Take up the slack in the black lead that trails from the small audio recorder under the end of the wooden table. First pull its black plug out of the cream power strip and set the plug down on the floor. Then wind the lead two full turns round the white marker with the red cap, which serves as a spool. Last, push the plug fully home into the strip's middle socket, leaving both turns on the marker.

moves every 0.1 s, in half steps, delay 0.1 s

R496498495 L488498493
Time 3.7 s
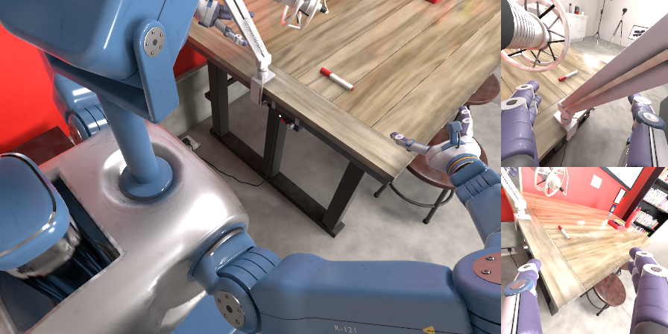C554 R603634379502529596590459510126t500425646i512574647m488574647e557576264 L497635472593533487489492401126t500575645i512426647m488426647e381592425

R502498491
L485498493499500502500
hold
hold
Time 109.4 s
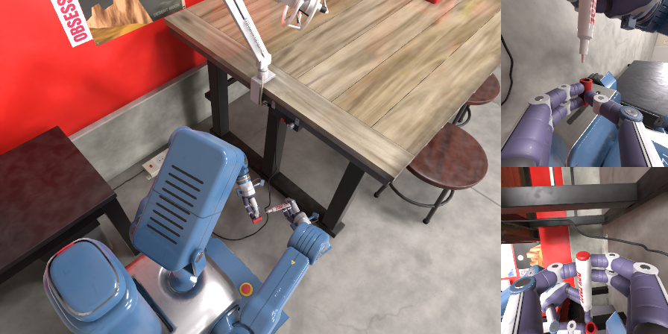C554 R543800422450510586504599491010t500485628i512512629m488513630e544722343 L511798405535567434529426440000t500508642i512491645m488491645e453694408

L503496512501504498500
Rt500517491m500482488 L505496516500506500500
L507494518500506500500
L509494515
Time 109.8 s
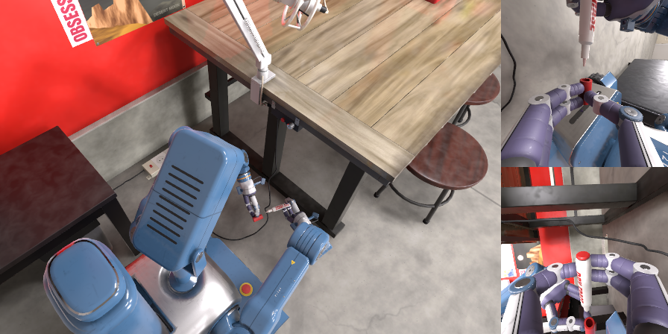C554 R543800422450510586504599491010t500485628i512512629m488513629e544722343 L512797408533567433527426439000t500508642i512491645m488491645e453696410

L510496513501502498500
Rt500519489m500483490 L513498510
L515498507500502500500
L514498505
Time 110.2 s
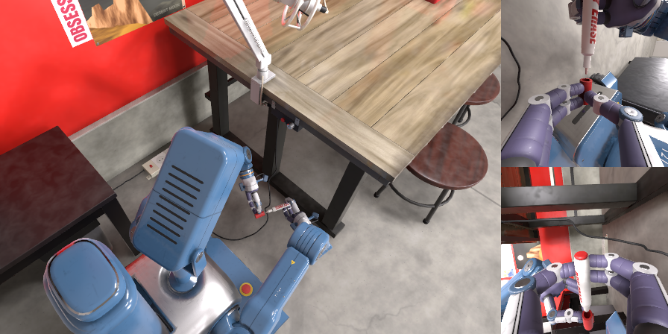C554 R543800422450510586504599491010t500484630i512511628m488512628e544722343 L514797410532567433525426438000t500508642i512491645m488491645e455697410

Rt500520487i500485492 L512498504
L509498502
L506498502
hold
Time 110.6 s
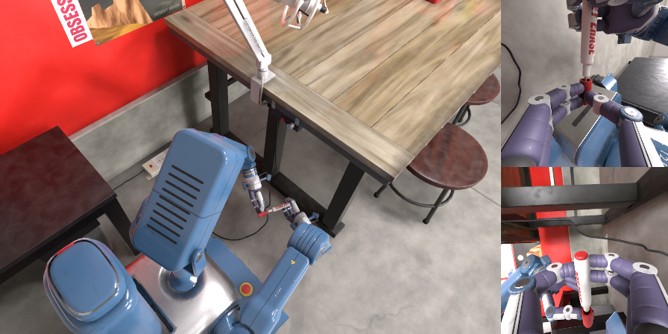C554 R543800422450510586504599491010t500484630i512511629m488512628e544722343 L517797412531567433525426438000t500508642i512491645m488491645e457698410

L500498500
hold
hold
Ri500486492m500484492
L503498500
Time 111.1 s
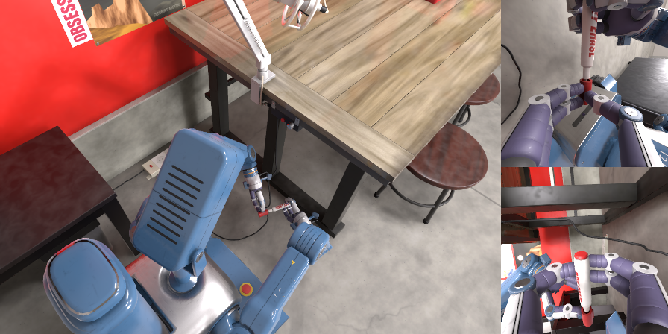C554 R543800422450510586504599491010t500484630i512511629m488512628e544722343 L518797412531567433525426438000t500508642i512491645m488491645e457698410

L506498502
L508498503
L508498503
L508498503
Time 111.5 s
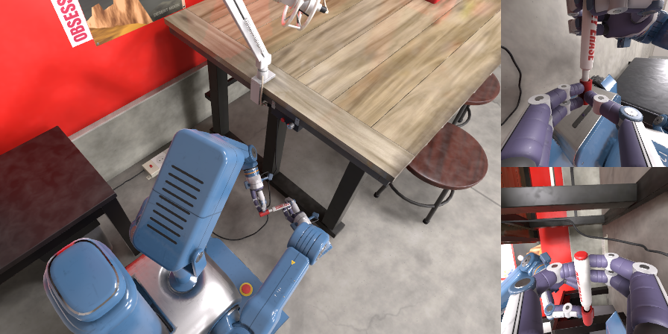C554 R543800422450510586504599491010t500484630i512511629m488512629e544722343 L519797412531567433525426438000t500508642i512491645m488491645e459699410

Rt500520486 L509498505
L511498506
L512496504
L512496504
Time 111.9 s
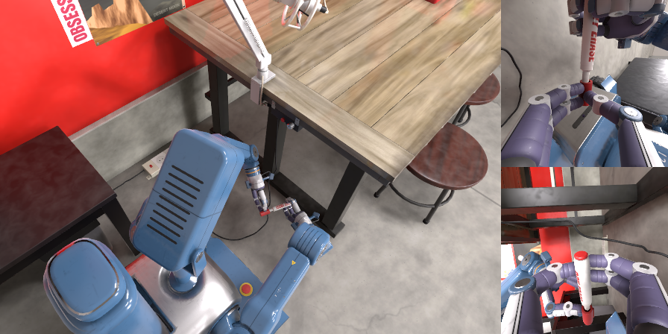C554 R544800423450510586504600491010t500484630i512511629m488512629e544723343 L520797413531567432525426438000t500507642i512491645m488491645e459700410

L512496504
R497498498500500500500 L497498498
L494498498501498498500
hold
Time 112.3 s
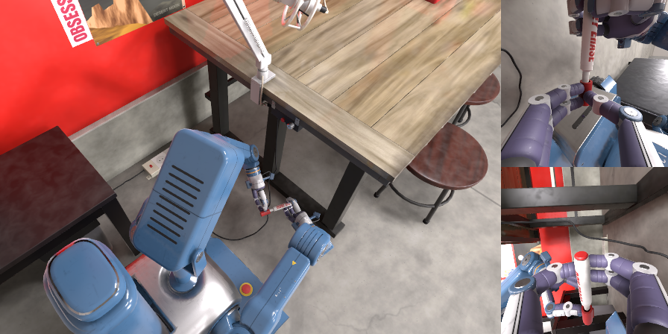C554 R544800422450510586504600491010t500484630i512511629m488512629e544723343 L520797413531567433525426438000t500507642i512491645m488491644e459700410

hold
R500498500
hold
L495498496
R498498499t500520485i500486493 L486498492
L477498490
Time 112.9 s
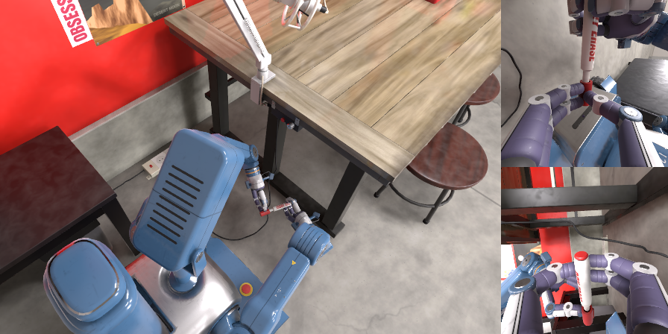C554 R544800423450510586504600491010t500484630i512511629m488512629e544723343 L520797413531567433525426438000t500507642i512491645m488491644e459700410

L476498489
L473504492504500501500
L476516499510502503500
L477530507516502505500
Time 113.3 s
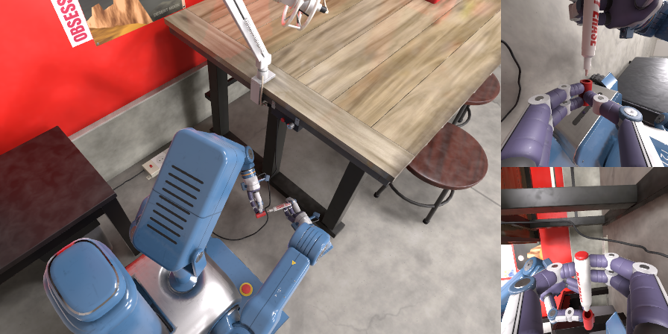C554 R544800423450510586504600491010t500485630i512511629m488512629e544723343 L514798411531569434526427436000t500507642i512491645m488491644e455697410

L476544512521504509500
L474552518525504510500
L472560519530506510500
L470564522531506512500
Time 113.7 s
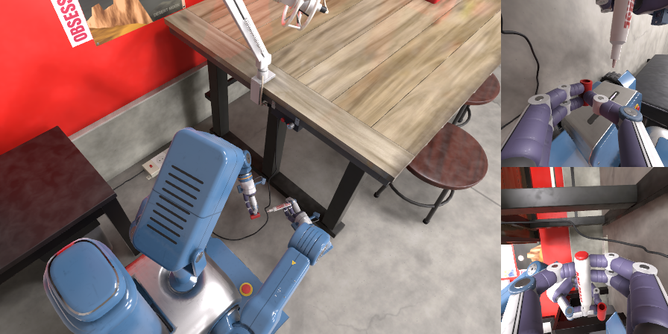C554 R544800423450510586504600491010t500485630i512511629m488512629e544723343 L510807413526578443528438427000t500507642i512491645m488491644e456697410

L471564521531506512500
L473566522531504512500
L472568524533504513500
Rt500520484i500486493m500484492 L471566528531506512500
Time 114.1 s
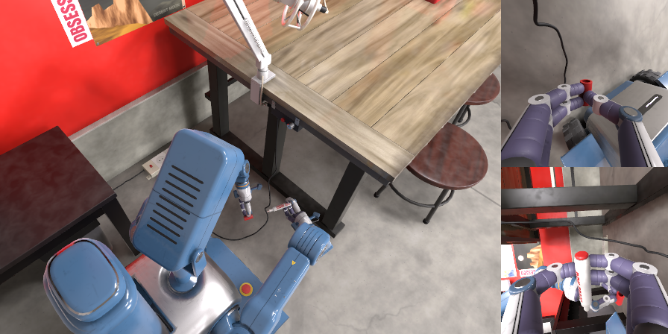C554 R544800423450510586504600491010t500485630i512511629m488512629e544723343 L503821419516591462529458414000t500507642i512491645m488491644e460700409

L470568535530506510500
L472568539528504509500
L473566542527504508500
L474564543524504508500
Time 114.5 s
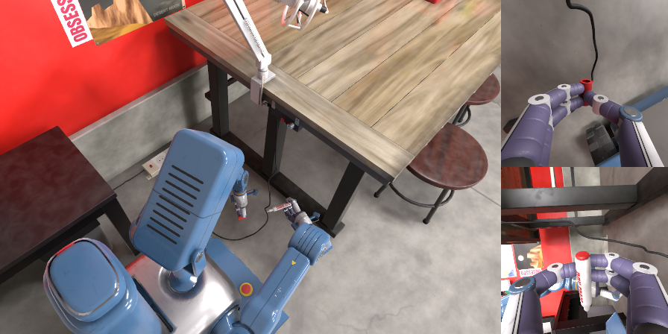C554 R544800423450510586504600491010t500485629i512512630m488513630e544723343 L497837427508598481528480406000t500507642i512491645m488491645e465706411

L475564542524504508500
L479558534521502506500
L483550525515502504500
Rt500517489i500484490m500482490 L488544516t500487493
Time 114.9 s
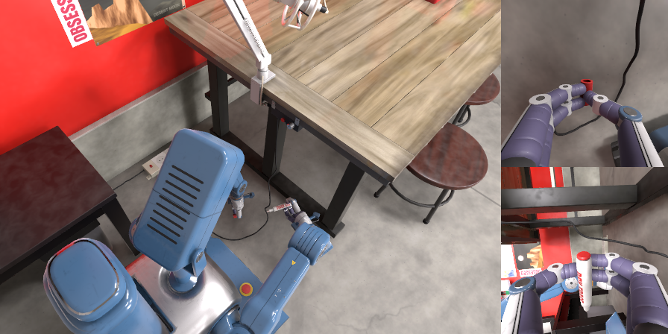C554 R544800423450510586504600491008t500487626i512512631m488513631e544723343 L491852436502600498526498403000t500506642i512497642m488496642e469718417

Rt500515493m500481489 L494532508503500502500
Rt500508500i500488494m500488494 L498526503t500488494i500507498m500507498
Rt500508500m500489495 L499526502m500508498
Rt500495510i500501504m500501504 L498520499t500505505i500496505m500496505
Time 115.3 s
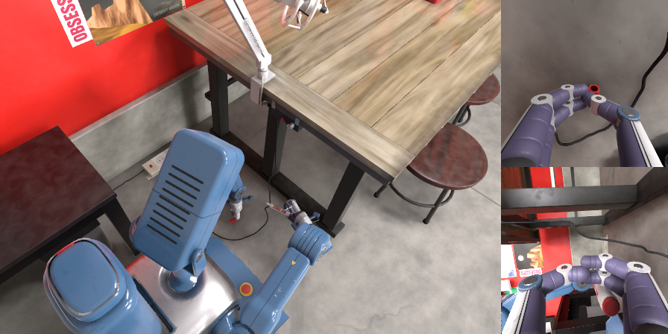C554 R544800423450510586504600491000t500498620i512503626m488503626e544723343 L490858438500600500526500403000t500503640i512497642m488497642e470722419

Rt500496509m500501503 L500508500i500497504m500497504
Rt500498504i500497499m500497499 L500500500501500498500t500502503i500498503m500499503
Rt500507497i500489493m500489493 Lt500499500m500501500
Rt500509495i500487491m500487491 Lt500489494i500508496m500508496
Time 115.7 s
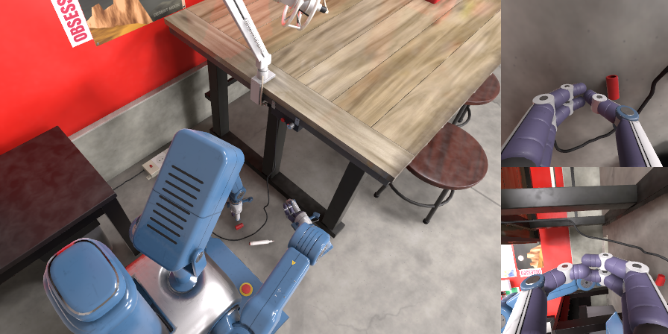C554 R544800423450510586504600491000t500498625i512504631m488504631e544723343 L490861438500600500526500403000t500507645i512494646m488494646e471725420

Rt500505498i500491494m500491494 Lt500481490i500515493m500515493
Rt500501502i500495497m500495497 Lt500482490i500515493m500515493
Rt500498503i500498498m500498498 Lt500490495i500509496m500509496
Rt500496504i500500499m500500499 Lt500497499i500503499m500503499
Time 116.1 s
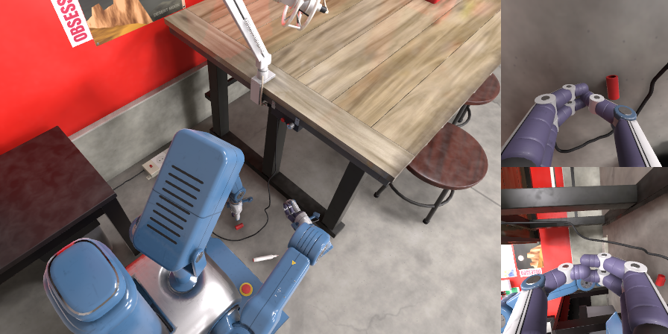C554 R544800423450510586504600491000t500498625i512503631m488503631e544723343 L490861438501600500526500403000t500502643i512498645m488498645e471725420

Rt500496504 Lt500503501i500498501m500498501
Ri500499499m500499499
Lt500501500
hold
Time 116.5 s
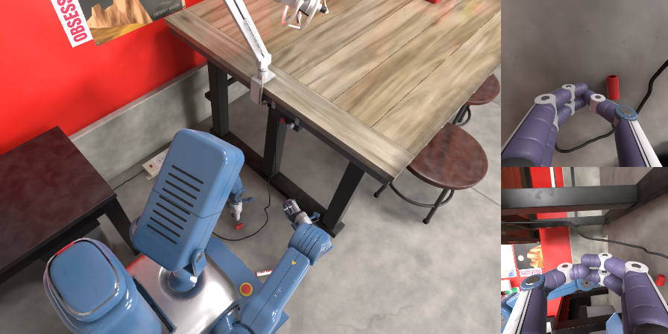C554 R544800423450510586504600491000t500498625i512504631m488504631e544723343 L490861438501600500526500403000t500505644i512496646m488496646e471725420

hold
Li500501500m500501500
Lt500499500
hold
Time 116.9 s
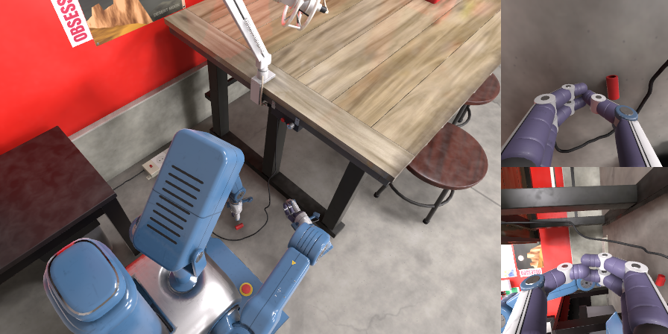C554 R544800423450510586504600491000t500498625i512504631m488504631e544723343 L490861438501600500526500403000t500505644i512496646m488496646e471725420

hold
hold
Lt500499500
hold
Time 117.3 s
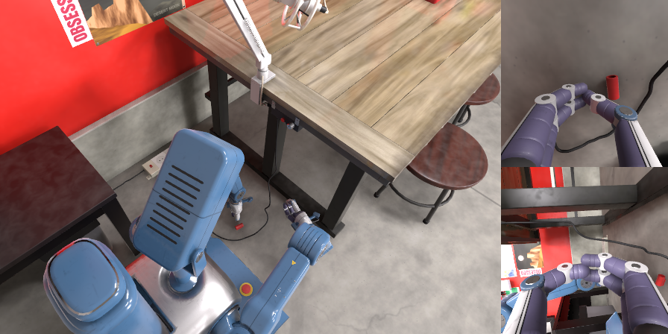C554 R544800423450510586504600491000t500498625i512504631m488504631e544723343 L490861438501600500526500403000t500505644i512496646m488496646e471725420

hold
hold
Lm500502499
hold
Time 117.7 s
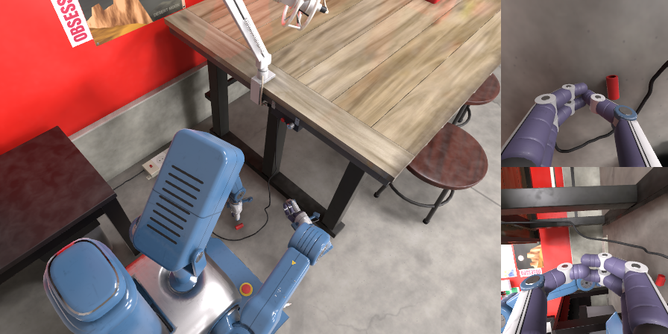C554 R544800423450510586504600491000t500498625i512504631m488504631e544723343 L490861438501600500526500403000t500505644i512496646m488496646e471725420

Li500502499
hold
hold
hold
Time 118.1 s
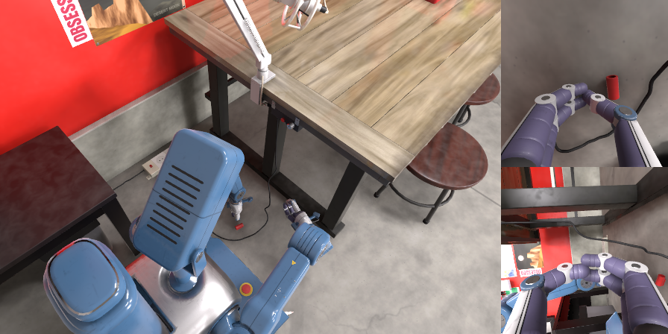C554 R544800423450510586504600491000t500498625i512504631m488504631e544723343 L490861438501600500526500403000t500505644i512496646m488496646e471725420

hold
hold
hold
hold
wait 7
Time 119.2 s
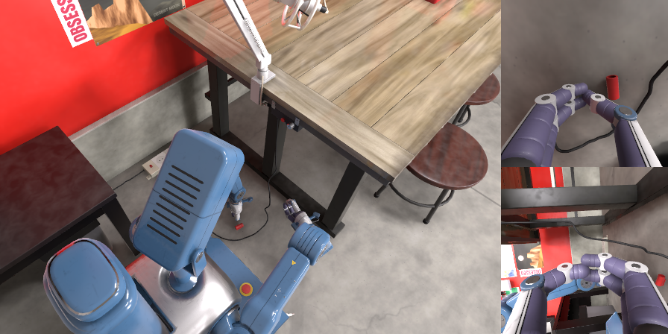C554 R544800423450510586504600491000t500498625i512504631m488504631e544723343 L490861438501600500526500403000t500505645i512496646m488496646e471725420

hold
hold
hold
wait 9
R500504487491500495500 L501494496
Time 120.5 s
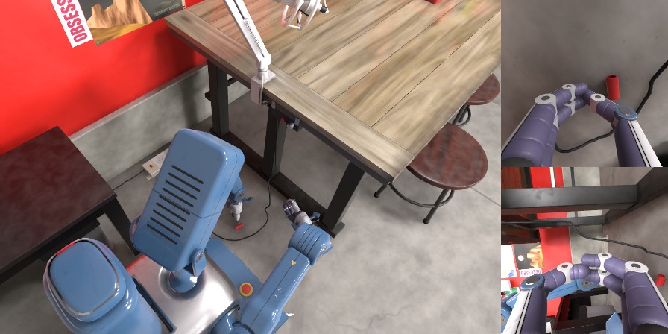C554 R544800423450510586504600491000t500498625i512504631m488504631e544723343 L490861438501600500526500403000t500505645i512496646m488496646e471725420

R504510475483500489500t500493505i500503500m500503500 L501490493
R507516462475500486500t500481507i500516501m500515501 L503482490
R508522453469500481500t500473506i500525501m500525501 L504480488
R510526447462500478500t500473504i500524501m500524501 L505478486
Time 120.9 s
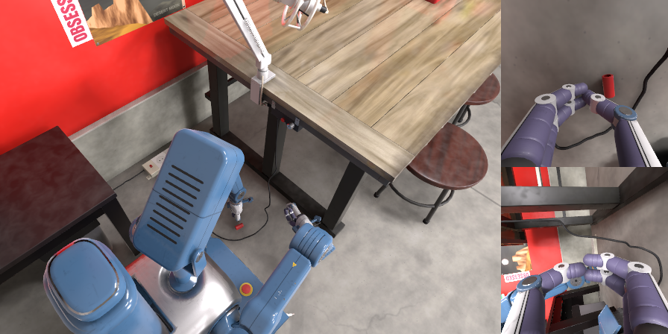C554 R546804415452529583514596474015t500483631i512515632m488515632e544715339 L491859436501600500526500403000t500505645i512496646m488496646e471722417

R510530445458498475500t500482501i500518500m500518500 L504478485
R510530442456498476500 L504480485
R508530441456500476500 L506482489
R507532442456500476500t500499499 L503486492
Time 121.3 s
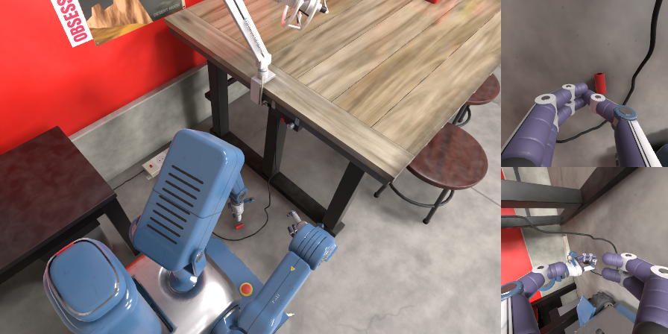C554 R548811404458557571528582450049t500466632i512532632m488531632e542708334 L492855434501600501525500403000t500505645i512496646m488496646e472719415

R508534443456500476500m500501500 L502490494
R509532446458500475500 L501494496
R508528448460498477500
R504524455465498480500
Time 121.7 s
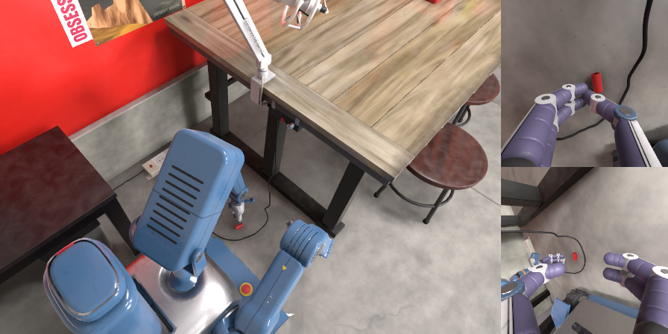C554 R551819392471582549541557428050t500466631i512533632m488533632e535701334 L493853433501600500526500403000t500505645i512496646m488496646e473717413

R505520464472500484500
R502516471479500488500
R500512480485500491500
R499506489
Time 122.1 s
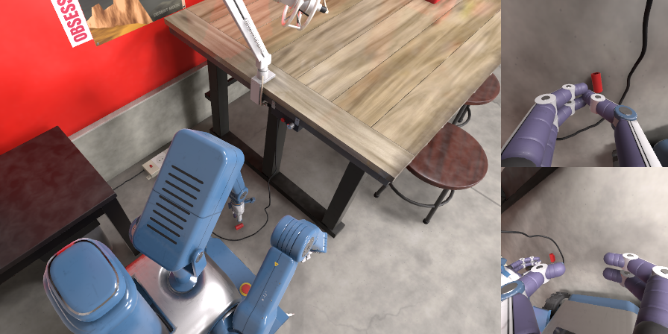C554 R552824384481593531547536419050t500466631i512533632m488533632e528700337 L493853433501600500526500403000t500505645i512496646m488496646e473717413

R498500496497500498500
hold
hold
hold
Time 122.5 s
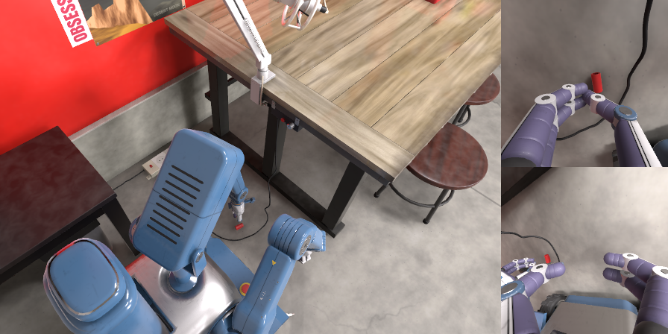C554 R552824383482594530547534419050t500466631i512533632m488533632e527700338 L493853433501600500526500403000t500505645i512496646m488496646e473717413

hold
R502504484498502499500t500503500i500498500m500499500
R507510468494504498500t500510497i500492498m500492498
R514518450491504495500t500503500i500498500m500498500
R517522439489506494500t500509497i500492498m500492498
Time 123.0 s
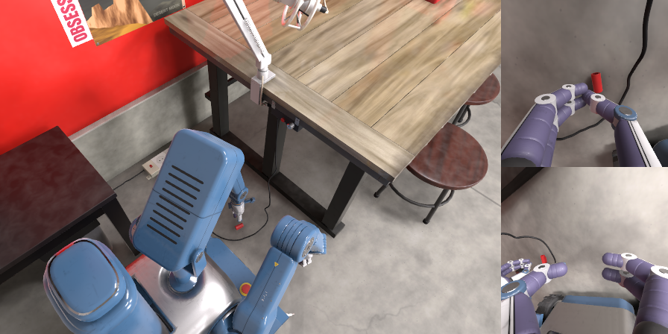C554 R554826379484595527546532417041t500471630i512529631m488529631e529700336 L493853433501600500526500403000t500505645i512496646m488496646e473717413

R521524428488508493500t500499500i500500499m500500499
R521526420485508493500m500500499
R523526422485508493500i500502500
R521526428486508492500
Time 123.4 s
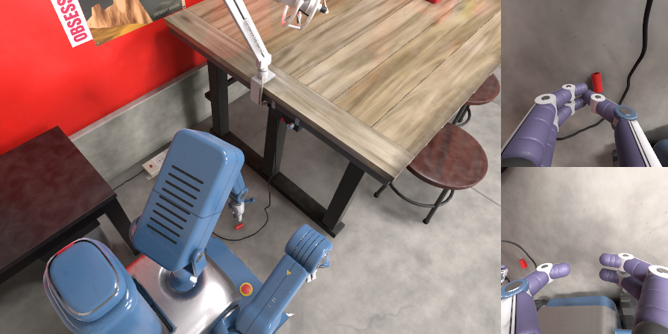C554 R559831363489597519543522412039t500472629i512528630m488528630e538699330 L493853433501600500526500403000t500505645i512496646m488496646e473717413

R516522437486506492500
R515518448488506493500
R512512461491504495500
R508508473495504496500
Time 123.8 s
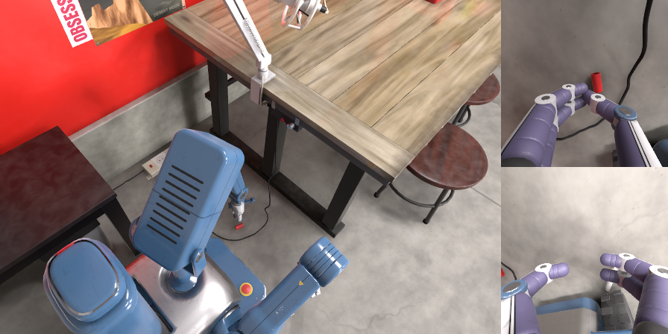C554 R564836350494599511539513409040t500471629i512528630m488528630e549701320 L493853433501600500526500403000t500505645i512496646m488496646e473717413

R504504485497502498500
hold
hold
hold
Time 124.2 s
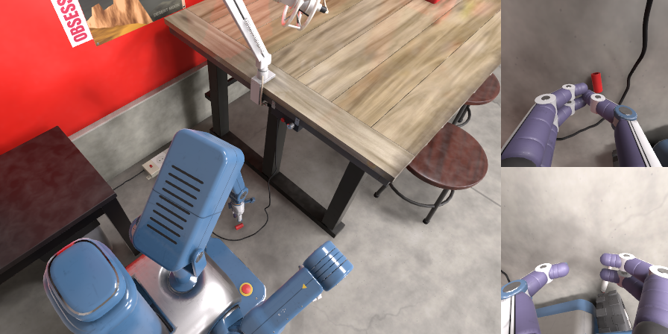C554 R564837348495599510538511408040t500471629i512528630m488528630e550702319 L493853433501600500526500403000t500505645i512496646m488496646e473717413

R500500497503486502500t500506500i500495500m500495500
R500500497508470506500
R499502494513456510500
R501502493516444512500t500503500i500495500m500495500
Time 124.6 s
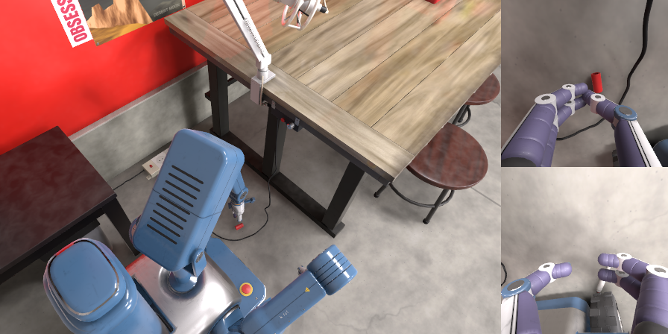C554 R564837348489598513555517418031t500476629i512524630m488524630e555703315 L493853433501600500526500403000t500505645i512496646m488496646e473717413

R502504491523436513500
R501506488530430513500t500497500i500500501m500500501
R500508487534428511500t500503498i500496499m500496499
R501508486537428508500t500502500i500499500m500499500
